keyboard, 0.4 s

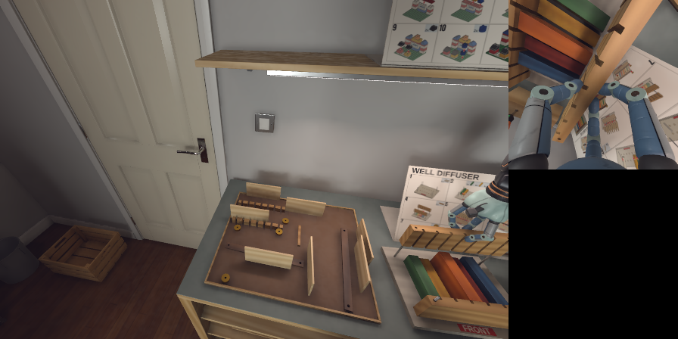R 646 531 388, -4 100 -2, 14 3 99, 22, tips 0 -26 147, 13 8 144, -13 9 144. Base. Camera 1574, 0 60 80, 100 0 0

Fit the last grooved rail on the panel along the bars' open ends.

> f32 s1 x15
